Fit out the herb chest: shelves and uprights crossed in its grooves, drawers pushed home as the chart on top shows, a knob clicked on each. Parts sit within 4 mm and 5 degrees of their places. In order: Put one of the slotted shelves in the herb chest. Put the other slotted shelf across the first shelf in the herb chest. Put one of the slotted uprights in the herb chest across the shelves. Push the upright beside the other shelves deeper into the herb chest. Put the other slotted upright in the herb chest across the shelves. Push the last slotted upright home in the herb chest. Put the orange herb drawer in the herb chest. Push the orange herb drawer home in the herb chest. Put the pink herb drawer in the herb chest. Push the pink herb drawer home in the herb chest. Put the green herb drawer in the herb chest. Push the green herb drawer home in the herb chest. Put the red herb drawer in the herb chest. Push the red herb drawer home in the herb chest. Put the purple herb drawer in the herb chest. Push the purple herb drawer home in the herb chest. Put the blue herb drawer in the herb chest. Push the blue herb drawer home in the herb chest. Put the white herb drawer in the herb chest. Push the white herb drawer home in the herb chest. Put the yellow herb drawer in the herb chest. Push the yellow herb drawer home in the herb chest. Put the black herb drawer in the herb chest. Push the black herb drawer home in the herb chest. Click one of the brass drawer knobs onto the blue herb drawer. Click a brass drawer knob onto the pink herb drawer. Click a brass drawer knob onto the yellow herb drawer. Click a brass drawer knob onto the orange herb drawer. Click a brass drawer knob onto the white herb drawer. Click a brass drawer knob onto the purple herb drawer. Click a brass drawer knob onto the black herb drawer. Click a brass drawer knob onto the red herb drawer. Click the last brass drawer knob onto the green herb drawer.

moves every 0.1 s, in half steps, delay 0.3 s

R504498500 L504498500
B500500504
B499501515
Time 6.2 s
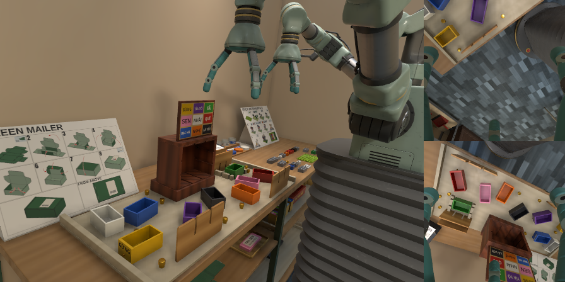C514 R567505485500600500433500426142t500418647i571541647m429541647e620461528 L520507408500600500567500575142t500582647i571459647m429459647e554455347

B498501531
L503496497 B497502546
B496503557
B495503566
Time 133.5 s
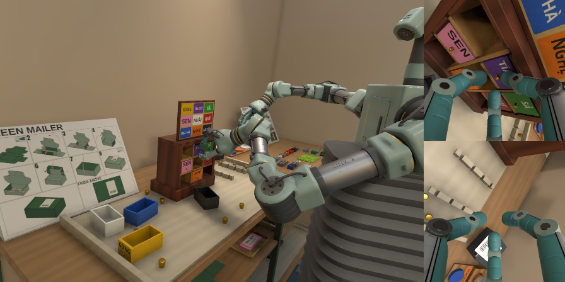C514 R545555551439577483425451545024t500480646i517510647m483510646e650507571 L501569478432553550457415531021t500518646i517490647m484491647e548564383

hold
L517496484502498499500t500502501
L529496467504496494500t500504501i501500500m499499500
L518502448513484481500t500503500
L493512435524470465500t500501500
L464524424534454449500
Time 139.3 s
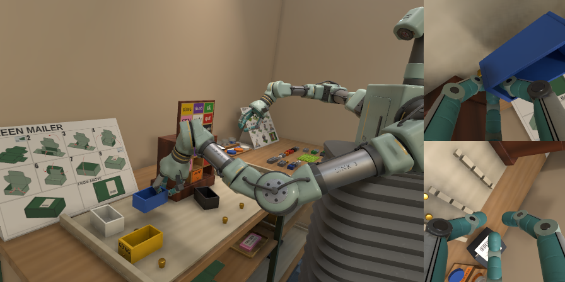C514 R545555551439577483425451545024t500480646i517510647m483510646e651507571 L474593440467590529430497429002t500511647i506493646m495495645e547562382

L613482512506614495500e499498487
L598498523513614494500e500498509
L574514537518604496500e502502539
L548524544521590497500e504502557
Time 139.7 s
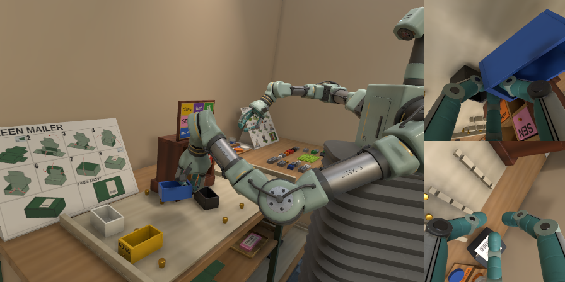C514 R545555551439577483425451545024t500480646i517510647m483510646e651507571 L496587440492592538401498484002t500512647i505493646m495496645e547564376

L517524543517562499500
L495518537511538500500t501474484m517518484
L488508523t501474484
L493502510503506501500t501474484m517519484
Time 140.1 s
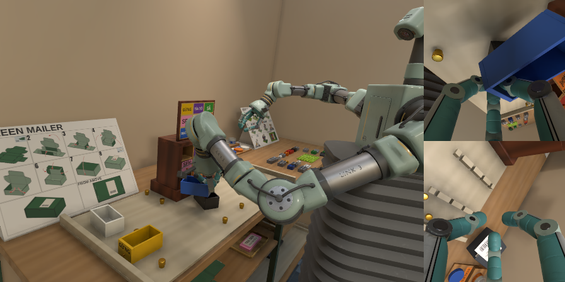C514 R545555551439577483425451545024t500480646i517510647m483510646e651507571 L510589446520589542411498545002t500512647i505493646m495496645e548564379

Lt501474484
Lt501474483
L503498497500500500500t501474483
Lt501474483
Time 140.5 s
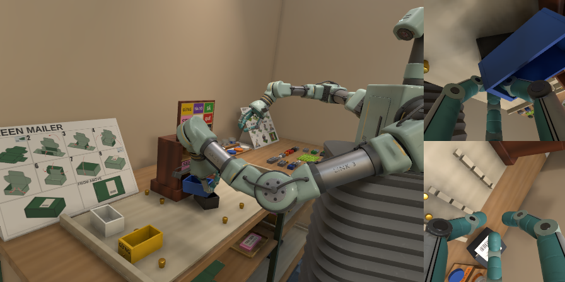C514 R545555551439578483425451545024t500480646i517510647m483510646e651507571 L509591451527587542420496559002t500512647i504494646m494496645e547562387

Lt502473483
L501496497500506504500t502473483
L501496497499514512500t502473483m517519484
L499496498498522516500t502473483
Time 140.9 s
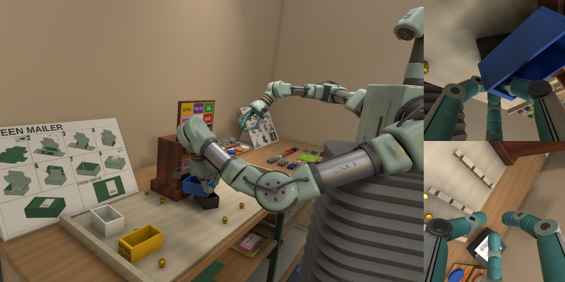C514 R545555551439577483425451545024t500480646i517510647m483510646e651507571 L509592451527586542420496559002t500512647i504494645m494496645e548563387

L499498498497528519500t502473483
L498498496496524515500t502473482
L500498496498516510500t502473482
Lt502473482m517519484
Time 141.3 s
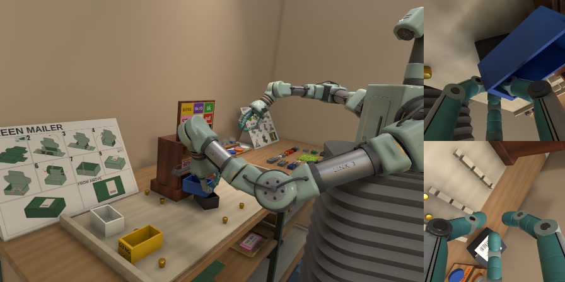C514 R545555551439577483425451545024t500480646i517510647m483510646e651507571 L509592451525588539425492566002t500512647i504494645m494496645e548562388

Lt502473482
Lt502473482m516519484
Lt502473482
Lt502476485i480516482m513517488
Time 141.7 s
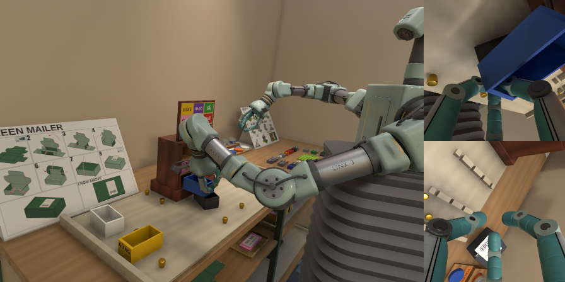C514 R545555551439577483425451545024t500480646i517510647m483510646e651507571 L508592451524590536432489573002t500512647i504494645m494496645e547562389

L500496500t502479488i485513487m508515492
L496496502503502501500t502479488
L493494503t502478487m509514492
L493496503t502478487
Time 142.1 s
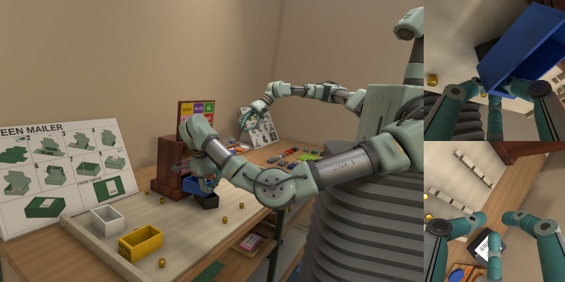C514 R545555551439577483425451545024t500480646i517510647m483510646e651507571 L508592451524590536432489573002t500512647i503493645m492497645e547562389

L494496505t502478487
L503496497t502477486i484515486m512515490
Lt502475485i483517484m515516488
Lt502475484
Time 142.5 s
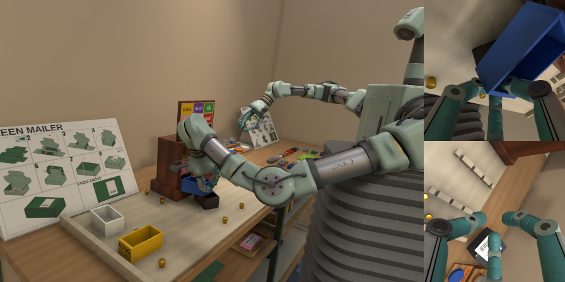C514 R545555551439577483425451545024t500480646i517510647m483510646e651507571 L507592452524590536433488574003t500512647i502493644m491497646e547561390

Lt502475485
Lt502476485
Lt502475484m515515488
Lt502476485i485516486m514514489
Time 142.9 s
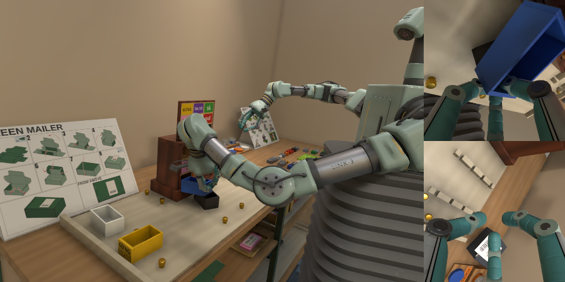C514 R545555551439578483425451545024t500480646i517510647m483510646e650507571 L507592452524590537433488573003t500512647i501493644m491497646e547561390

L512498492t502479487i488515488m511512492
L521498484t502478487
L523498483t502478487m511511492
L516496486t502478487i487515488
Lt502478487
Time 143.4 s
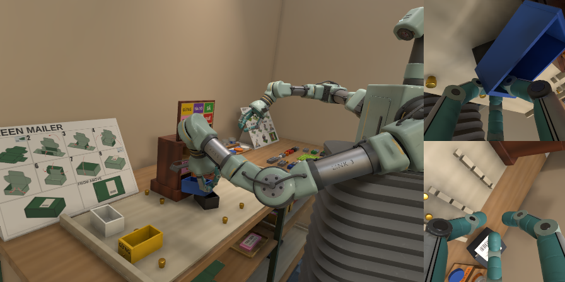C514 R545555551439577483425451545024t500480646i517510647m483510646e651507571 L508592451524590537433488573003t500512647i501493644m491497646e547561390

Lt502478486
Lt502478486i487516487
Lt502478486m511510492
L502496499503504501500t502478487
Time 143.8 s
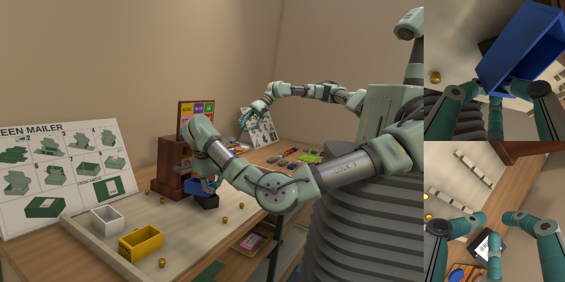C514 R545555551439577483425451545024t500480646i517510647m483510646e651507571 L510592449524590537433488573003t500512647i501493644m491497646e548563386

L497498499508510503500t502478487m511510493
L492498501512516508500t502478487i487517487
L490500502515520509500t502478487m511509493
L491498504515520509500t502478487m512509493
L494498501511512506500t502478487
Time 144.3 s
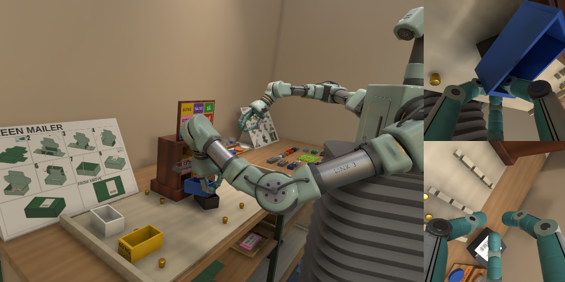C514 R545555551439577483425451545024t500480646i517510647m483510646e651507571 L510592450524589538436485575003t500512647i501493644m491497646e548563386

L497496499506506504500t502478487
L501496497t502478487
Lt502478487i487518486m512508493
Lt502478487
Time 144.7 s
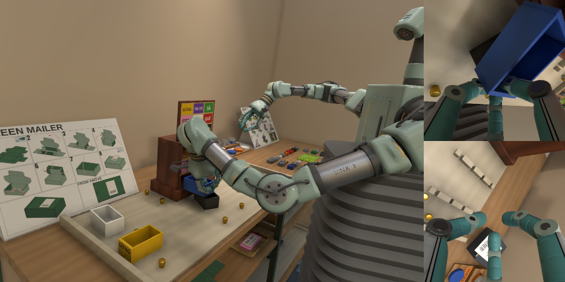C514 R545555551439577483425451545024t500480646i517510647m483510646e651507571 L508592451525587542444477580003t500512647i501493644m491497646e549564388

Lt502478487
L504498498503498501500t502478487
L502498499503496503500t502478487
L500498500t502478487
L496496502503498503500t502478487i487519486m512507494
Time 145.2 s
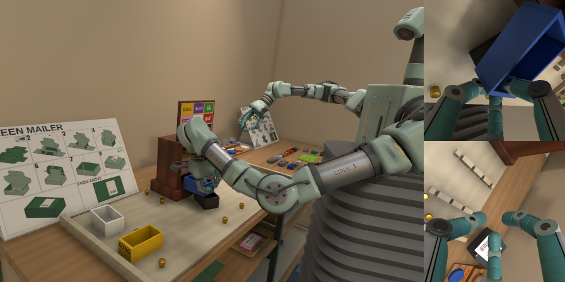C514 R545555551439577483425451545024t500480646i517510647m483510646e651507571 L508592451524587543445476580003t500512647i501493644m491497646e549564388

L493496503t502478487
L492496506t502478487
L492496506t501478486i487519485
L492496506t501478487
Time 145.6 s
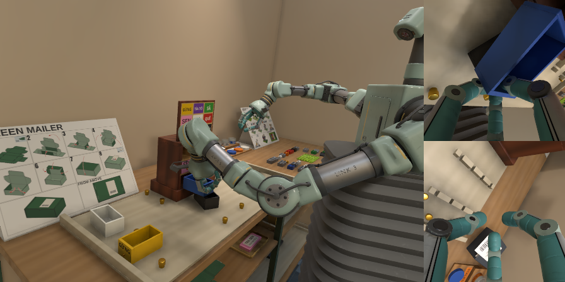C514 R545555551439577483425451545024t500480646i517510647m483510646e651507571 L508592451522587544444474579003t500512647i501493644m491497646e550565388

L491496504t501478487m512506493
L490496507t501478487
Lt501478487
Lt501478487
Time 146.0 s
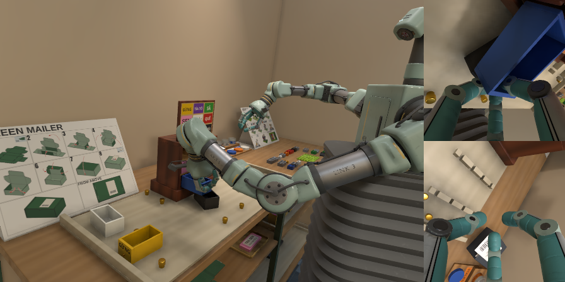C514 R545555551439577483425451545024t500480646i517510647m483510646e651507571 L506592453522586545444474578003t500512647i501493644m491497646e549564390

Lt501479487i487518486m520510486
hold
Lt501478487
Lt501478487
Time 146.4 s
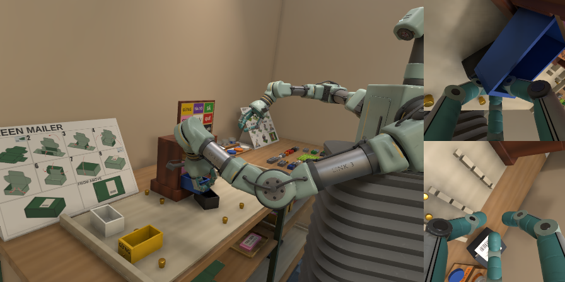C514 R545555551439577483425451545024t500480646i517510647m483510646e651507571 L504592454522586545444474578003t500512647i501493644m491497646e549563392

Lt501478487
Lt501478487
L500498496t501478487
Lt501478487
Lt501478487
L503496497t501478487
Lt501478487i487519486
Lt501478487
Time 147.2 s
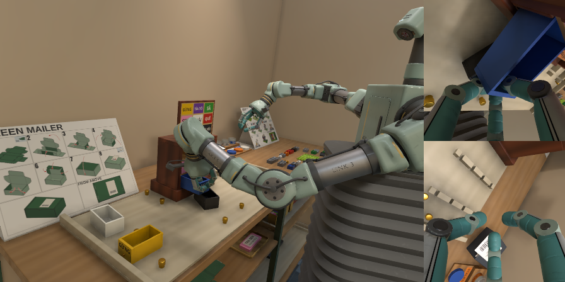C514 R545555551439577483425451545024t500480646i517510647m483510646e651507571 L504592454522586545444474578003t500512647i501493644m491497646e549563392

Lt501479487
L500496500503498501500t501479487
L490496507507498506500t501479488i487514489
L482496515512496512500t501479488
L477496517520498524500t501479488
L477498517526498534500t501479488
L478498514532500541500t501479488e542556501
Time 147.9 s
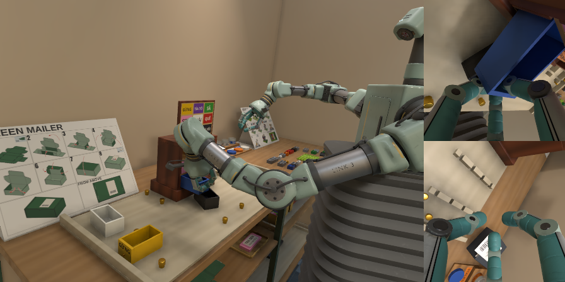C514 R545555551439577483425451545024t500480646i517510647m483510646e651507571 L503592454521586546443472578003t500512647i501493644m491497646e549563392

L480498514532500542500t501479488i488514489
L482496513529498540500t501479487e535546491
L484496509522498534500t501482490i491509492m517507489e509524441
L490496502514498522500t500493497i497504498m507503497e493506431
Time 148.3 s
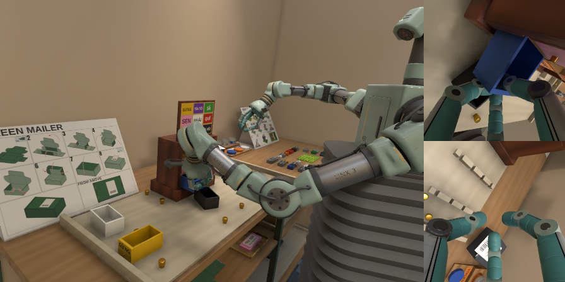C514 R545555551439578483425451545024t500480646i517510647m483510646e651507571 L499592458507581558449453572004t500512648i499493643m490497646e553569393

Lt500501500i502500501m501500500e488498450
Lt500502500i504500502m500499500
L502496499t500503499i505499501m499498499
Lt500503499i506499501m498498499
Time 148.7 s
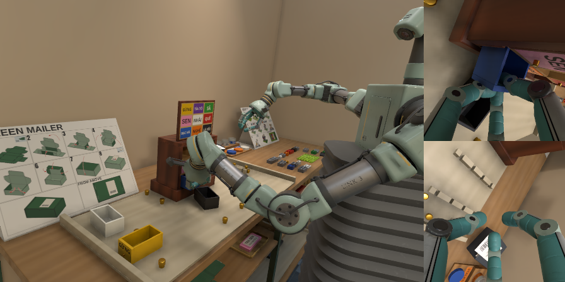C514 R545555551439577483425451545024t500480646i517510647m483510646e651507571 L495593461492573568460435565007t500513648i497492642m488497646e556575386

Lt500504499i513497503m497496500
Lt500503498i516498503m498496500
Lt500501498i517499504m499496500
Li515499503
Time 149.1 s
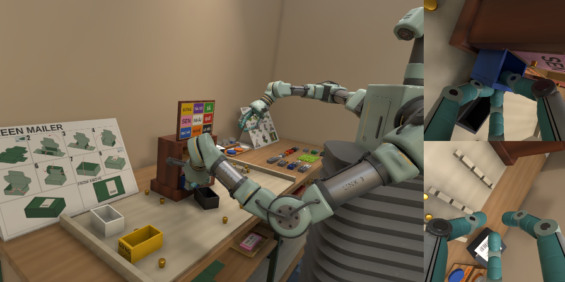C514 R545555551439577483425451545024t500480646i517510647m483510646e651507571 L495592461490572569461434564012t500518648i500490642m486496646e556575383

L501496497i512502503m501499500
L503478497t500495498i501506500m505502498
L504458494501500502500t500490496i494510497m510506495
L511452491504490509500t500485494i487513493m514508492
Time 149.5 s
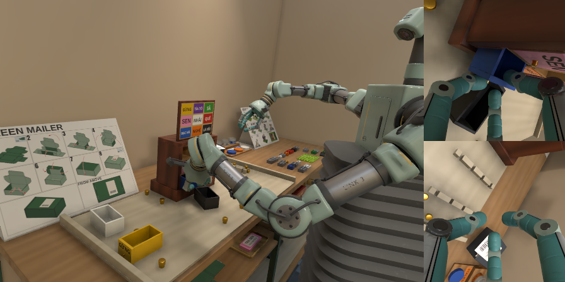C514 R545555551439577483425451545024t500480646i517510647m483510646e651507571 L495592461490572569461434563023t500522647i513487645m484491646e556575383

L521464488506478517500
L532486483509462525500t500504503i508497504m491495505
L538496483512452532500
L535512484516446535500i508495504
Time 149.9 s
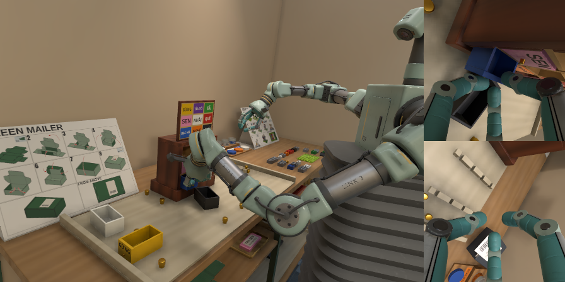C514 R544555551439578483425451545024t500480646i517510647m483510646e651507571 L495587460488571569461433563006t500514644i508493643m493496642e555574382

L526524490516446536500e611582498
L514540498518448536500e602568493
L506548504518454536500m499499500e589552488
L496542511516466530500e558532493
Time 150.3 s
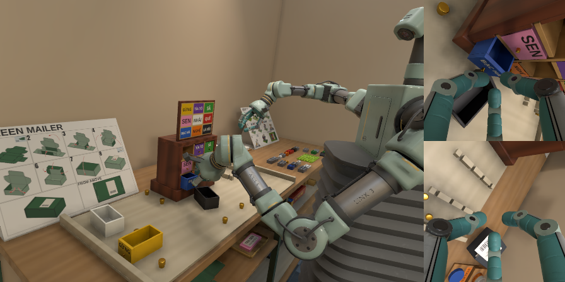C514 R545555551439577483425451545024t500480646i517510647m483510646e651507571 L500586458460563567458423548018t500518647i515491646m486492646e568587379

L485526516512478521500e527514507
L469510523506488513500
L457502531
L456496529
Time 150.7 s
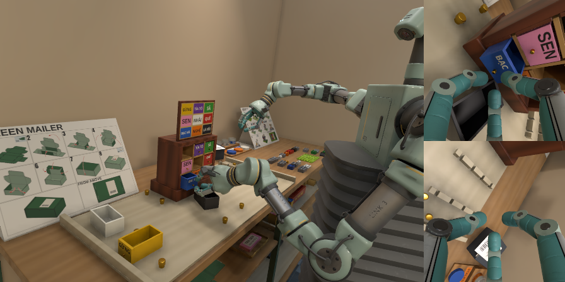C514 R545555551439577483425451545024t500480646i517510647m483510646e650507571 L501594458432546557464411528021t500518647i516491646m484491647e584597378

L465496525
L480496514
hold
hold
